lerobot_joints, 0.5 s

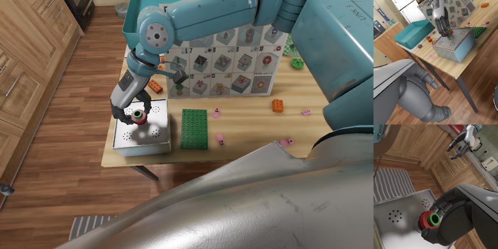R joints 102 28 -98 109 104 -48 -24, 402 12 128, -1 0 -100, -14 99 0, 33, tips 16 22 124, 24 71 125, 6 70 125. L joints 54 120 -59 140 126 -38 -31, 291 324 162, -14 -13 -98, -76 65 2, 28, tips 15 -17 124, 15 -77 126, 7 -43 74. Torso joints 254. Base. Camera 147 -26 489, 42 -19 -89, -41 -91 0
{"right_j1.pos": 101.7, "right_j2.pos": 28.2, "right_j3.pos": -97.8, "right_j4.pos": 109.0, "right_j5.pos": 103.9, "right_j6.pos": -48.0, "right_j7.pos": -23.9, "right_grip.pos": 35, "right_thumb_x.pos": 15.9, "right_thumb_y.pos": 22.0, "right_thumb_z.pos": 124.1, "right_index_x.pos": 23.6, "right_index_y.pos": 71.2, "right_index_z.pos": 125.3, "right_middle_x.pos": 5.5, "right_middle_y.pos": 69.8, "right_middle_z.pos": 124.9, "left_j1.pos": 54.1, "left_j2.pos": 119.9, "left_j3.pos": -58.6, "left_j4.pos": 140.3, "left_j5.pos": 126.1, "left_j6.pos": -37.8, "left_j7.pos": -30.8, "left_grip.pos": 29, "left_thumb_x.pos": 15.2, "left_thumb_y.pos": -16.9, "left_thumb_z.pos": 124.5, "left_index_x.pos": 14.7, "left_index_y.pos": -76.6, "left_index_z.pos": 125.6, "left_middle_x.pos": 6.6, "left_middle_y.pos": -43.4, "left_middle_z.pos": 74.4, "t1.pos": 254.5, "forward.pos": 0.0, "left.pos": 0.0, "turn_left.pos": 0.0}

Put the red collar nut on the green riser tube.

{"right_j1.pos": 100.9, "right_j2.pos": 28.1, "right_j3.pos": -98.3, "right_j4.pos": 108.8, "right_j5.pos": 103.1, "right_j6.pos": -47.4, "right_j7.pos": -24.0, "right_grip.pos": 20, "right_thumb_x.pos": 17.0, "right_thumb_y.pos": 37.5, "right_thumb_z.pos": 120.9, "right_index_x.pos": 22.4, "right_index_y.pos": 62.2, "right_index_z.pos": 123.4, "right_middle_x.pos": 6.4, "right_middle_y.pos": 61.8, "right_middle_z.pos": 122.2, "left_j1.pos": 54.1, "left_j2.pos": 119.9, "left_j3.pos": -58.6, "left_j4.pos": 140.3, "left_j5.pos": 126.1, "left_j6.pos": -37.8, "left_j7.pos": -30.8, "left_grip.pos": 29, "left_thumb_x.pos": 14.4, "left_thumb_y.pos": -16.5, "left_thumb_z.pos": 124.5, "left_index_x.pos": 14.7, "left_index_y.pos": -76.6, "left_index_z.pos": 125.6, "left_middle_x.pos": 6.6, "left_middle_y.pos": -43.4, "left_middle_z.pos": 74.6, "t1.pos": 254.5, "forward.pos": 0.0, "left.pos": 0.0, "turn_left.pos": 0.0}
